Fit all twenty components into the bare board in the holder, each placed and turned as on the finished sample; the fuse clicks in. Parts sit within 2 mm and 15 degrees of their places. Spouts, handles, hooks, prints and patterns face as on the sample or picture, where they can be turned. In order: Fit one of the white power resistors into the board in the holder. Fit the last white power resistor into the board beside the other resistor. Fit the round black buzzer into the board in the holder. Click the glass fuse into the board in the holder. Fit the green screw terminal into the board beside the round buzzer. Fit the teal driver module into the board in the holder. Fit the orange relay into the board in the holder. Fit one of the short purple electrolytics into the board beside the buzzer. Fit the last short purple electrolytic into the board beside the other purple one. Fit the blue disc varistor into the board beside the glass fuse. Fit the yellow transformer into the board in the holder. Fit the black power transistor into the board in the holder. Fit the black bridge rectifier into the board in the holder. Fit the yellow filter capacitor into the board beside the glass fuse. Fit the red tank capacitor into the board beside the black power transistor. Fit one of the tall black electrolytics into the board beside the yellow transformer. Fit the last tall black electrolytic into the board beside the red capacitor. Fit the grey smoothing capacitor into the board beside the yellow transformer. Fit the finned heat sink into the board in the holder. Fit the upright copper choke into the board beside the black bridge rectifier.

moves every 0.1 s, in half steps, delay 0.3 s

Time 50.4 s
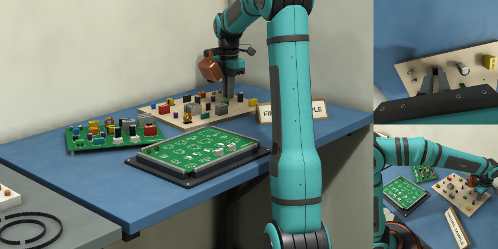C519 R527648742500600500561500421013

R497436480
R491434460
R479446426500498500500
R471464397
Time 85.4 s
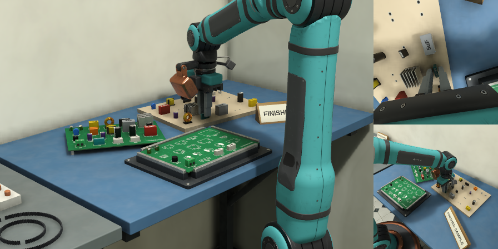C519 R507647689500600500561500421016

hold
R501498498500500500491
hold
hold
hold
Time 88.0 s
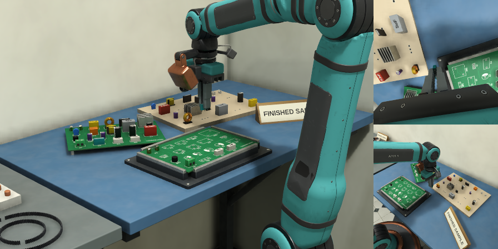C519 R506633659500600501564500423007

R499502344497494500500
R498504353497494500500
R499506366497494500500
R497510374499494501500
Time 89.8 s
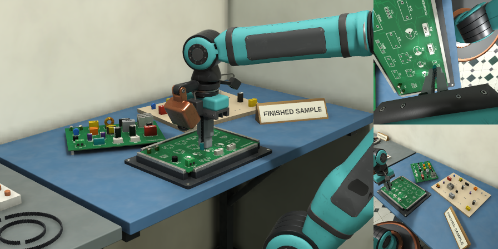C519 R505636599500600500571500429007

R500522500
R499518499
R499514499
R500510500
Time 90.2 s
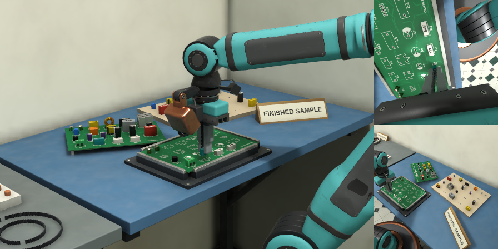C519 R505641599500600500571500429007

hold
R500502500
hold
hold
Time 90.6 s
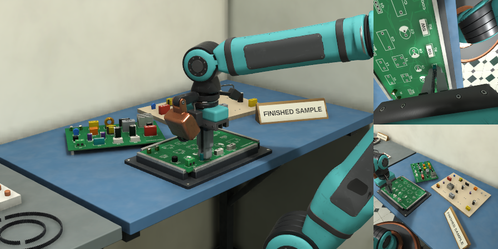C519 R505643599500600500571500429007

R501500499500500500507
hold
hold
hold
hold
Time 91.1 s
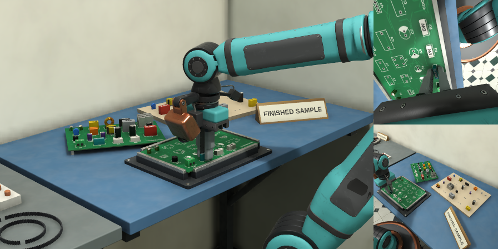C519 R505644599500600500571500429014

hold
R499474499
R500452503
R500450520
R500464540500502500511
R500482568
R499488592
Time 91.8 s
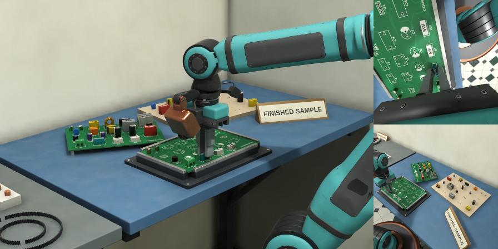C519 R505639599500600500571500429014

R500494613500504500500
R501496627
R500498640501504499500
R501500651501504499500
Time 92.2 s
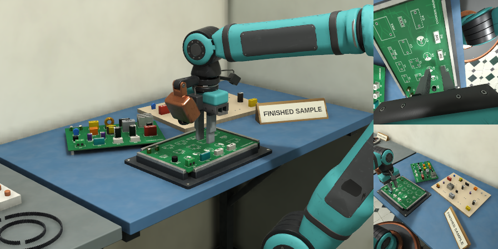C519 R505635611500600500570500429025

R502500660501504499500
R503500663501504499500
R503500664
R504500664503504500500
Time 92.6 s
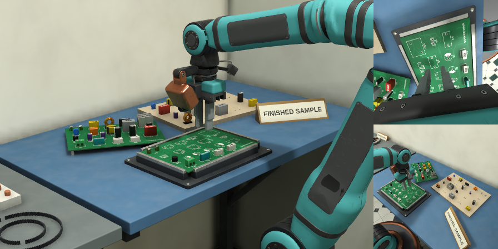C519 R505635635499600499568500427025

R503500663503504500500
R504500663503504500500
R502498663501504499500
R502498664501504498500
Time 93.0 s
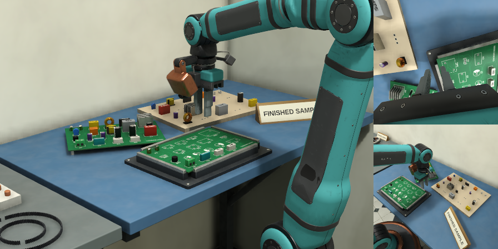C519 R505635663499600499567500425025

R501500663501504498500
R502500663503504500500
R502500662503504500500
R501502660503504500500
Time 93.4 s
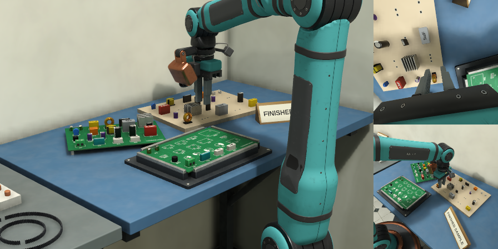C519 R505635688499600499565499424025

R502506657501504498500
R501514651501504498500
R501518632501504498500
R500520602503504500500
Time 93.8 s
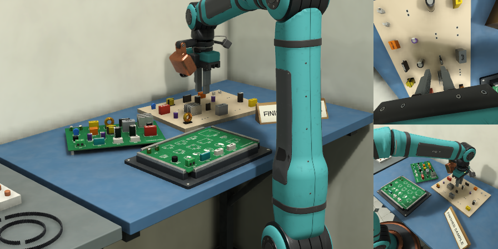C519 R506635719499600499563500422025

R500516568
R500508536
hold
hold
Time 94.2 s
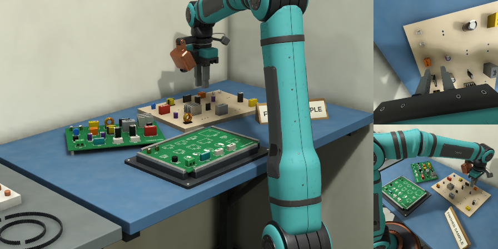C519 R506639741500600499561499421025

hold
hold
hold
hold
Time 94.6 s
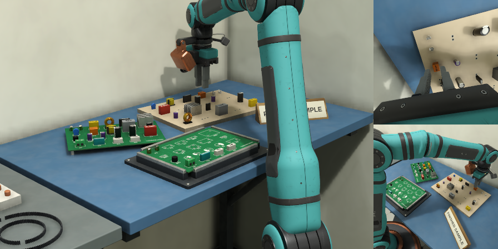C519 R506640744500600500561500421025

R498496496
hold
hold
R501496496
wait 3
R500508497
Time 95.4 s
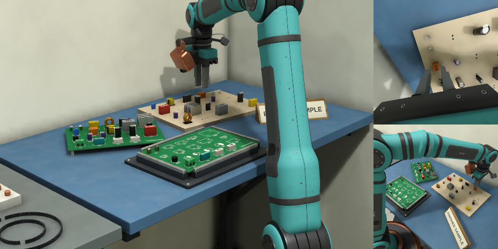C519 R506640744500600500561500421025

R500520497
R500528497
R501526498
R501522498
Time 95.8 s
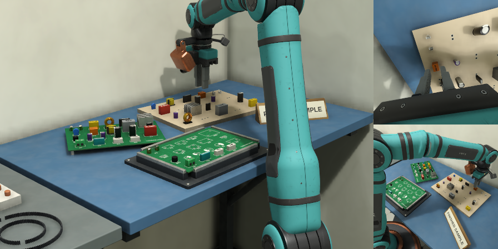C519 R506641744500600500561500421025

R500518497
R500512497
R500506497
R501502498
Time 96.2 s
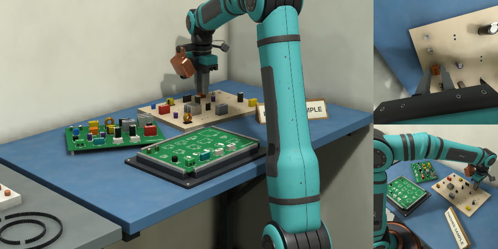C519 R506646744500600500561500421025

hold
hold
R500496497500500500487
hold
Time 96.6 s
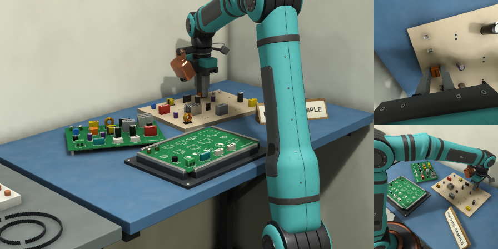C519 R506647744500600500561500421025

hold
hold
hold
R500498497500500500495
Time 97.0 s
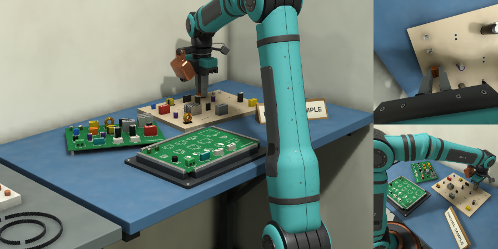C519 R506647744500600500561500421016

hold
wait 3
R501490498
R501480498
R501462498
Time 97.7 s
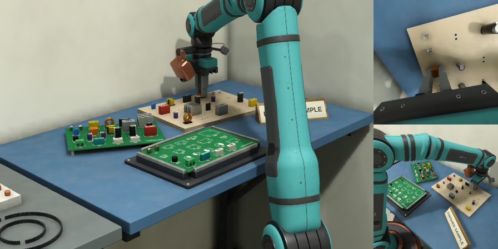C519 R506647744500600500561500421016

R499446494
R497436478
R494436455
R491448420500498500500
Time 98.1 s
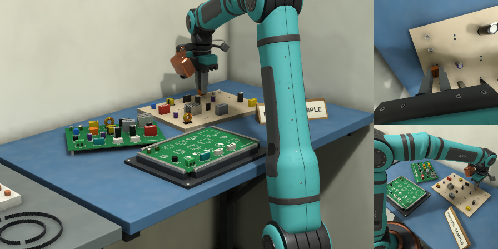C519 R506642744500600500561500421016

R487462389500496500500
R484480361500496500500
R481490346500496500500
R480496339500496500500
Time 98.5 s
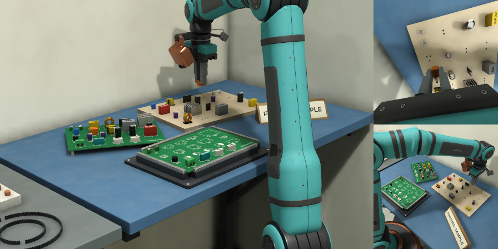C519 R504633732500600500562500421017

R479498337499494502500
R479498336
R480498336499496502500
R479498336500496500500
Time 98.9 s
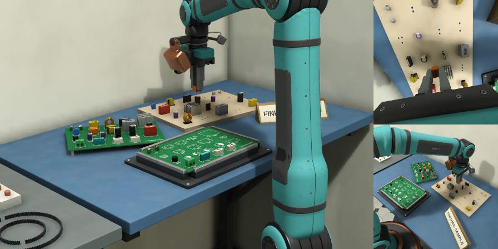C519 R501632706500600501564500423016

R479498336500494500500
R478498336
R479498336497494500500
R479498337
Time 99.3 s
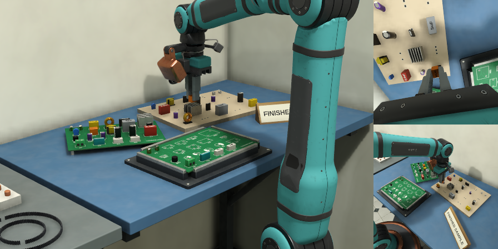C519 R497632678500600501566501425016

R480498337497496500500
R482500337499496501500
R481502338499494501500
R481506345
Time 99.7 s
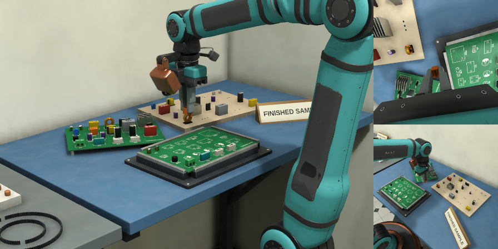C519 R493632650501600501568500427016

R481512358497496503500
R485514386
R489514417497496500500
R494508452497498500500
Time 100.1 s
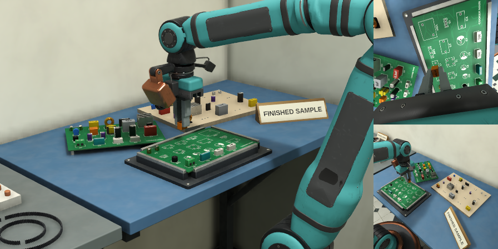C519 R490634623500600501570500428016

hold
hold
hold
hold
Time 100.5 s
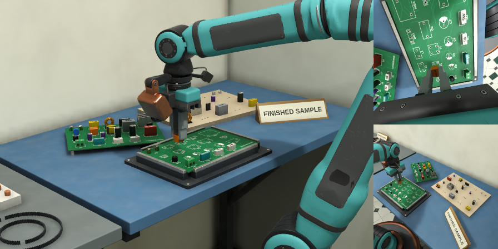C519 R489636613500600500571500429016

hold
hold
R501500501
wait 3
R501508499
R501518499
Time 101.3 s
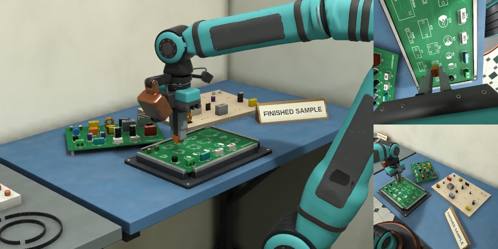C519 R489636613500600500571500429016

R501526499
R501526499
R500520500
R500516500
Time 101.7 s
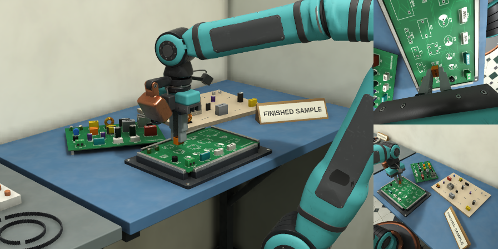C519 R489639613500600500571500429016

R501512499
R501510499
hold
hold
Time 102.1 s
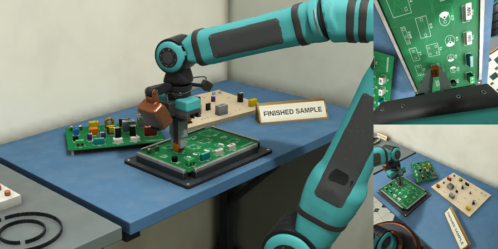C519 R489642613500600500571500429016

hold
R500500500500500500510
R500500500500500500507
hold
R501498499
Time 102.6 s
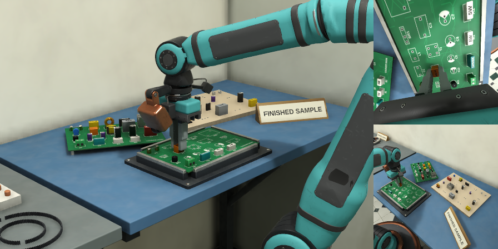C519 R489643613500600500571500429024

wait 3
R501474499
R501452501
R501448516
R499464535500502500497
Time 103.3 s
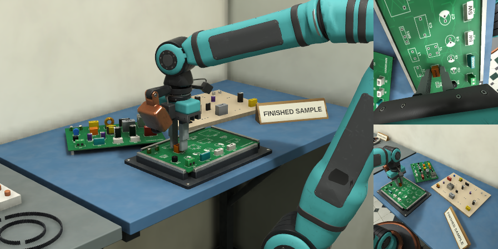C519 R489643613500600500571500429023

R497480568500504500500
R496488595500506500500
R495492619501506499500
R495496632501506499500
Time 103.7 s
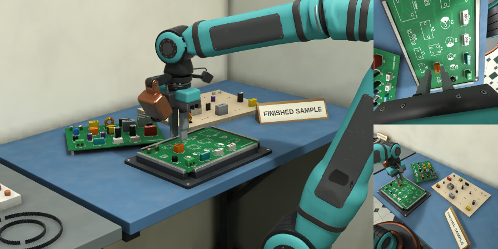C519 R488635616500600499570500429020

R495498642503506500500
R495498643503506500500
R496498643503506500500
R496500642501506499500
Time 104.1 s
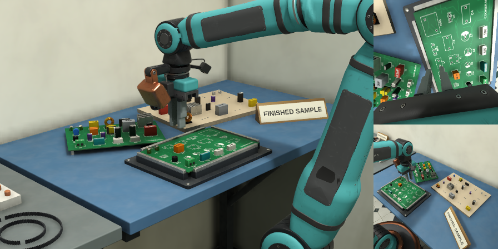C519 R487634633500600499568499427020

R496502643501508499500
R496506642503508500500
R496512635503506500500
R496520624503506500500
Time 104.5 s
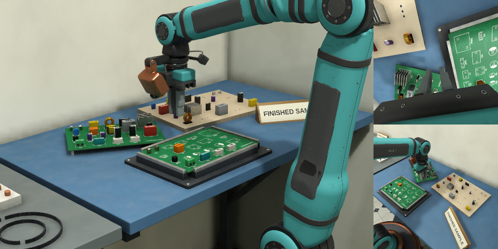C519 R486634661500600499565499424020

R498524598
R498522573
R499514540502502501500
hold
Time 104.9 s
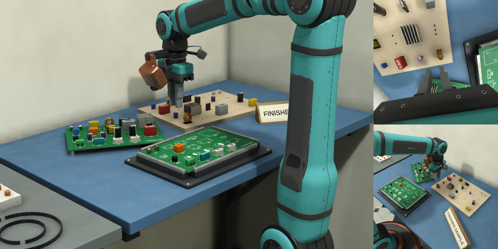C519 R485637684500600499562500422020

hold
hold
hold
R498510499
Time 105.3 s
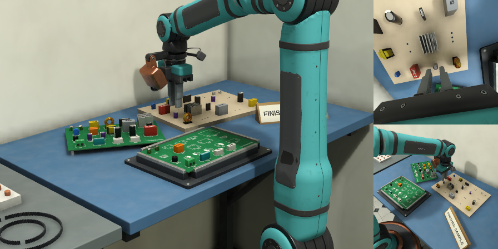C519 R485640691500600500561500421020

R500520500
R501528498
R501526498
R501522498
R501518498
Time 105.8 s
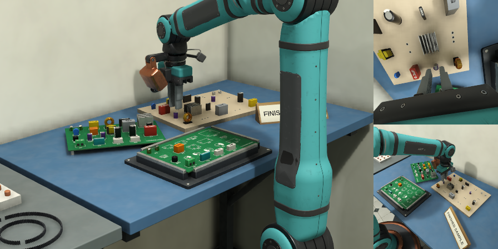C519 R485642691500600500561500421020

R501514498
R500508497
hold
hold
